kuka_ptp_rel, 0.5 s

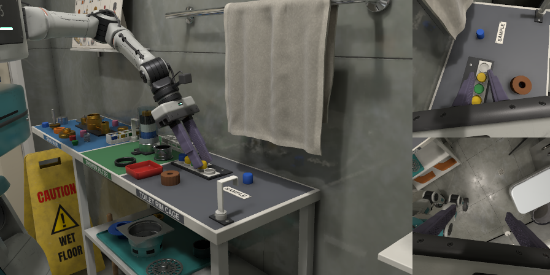R joints 30 119 -5 125 126 -97 28, 262 -390 313, 0 0 -100, 0 -100 0, 128. L joints 89 60 -114 114 60 -40 35, 503 209 32, 43 -28 -86, -54 -84 0, 34. Torso joints 341. Base. Camera 514 -765 352, 0 97 -26, 100 -1 -4

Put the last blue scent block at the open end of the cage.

R: PTP_REL {A1 -0.08, A2 -0.02, A3 0.01, A4 -0.04, A5 -0.03, A6 0.02, A7 -0.02}
L: PTP_REL {A1 2.73, A2 -0.15, A3 2.00, A4 1.52, A5 2.90, A6 -3.98, A7 0.96}
L: GRIP(47.6)
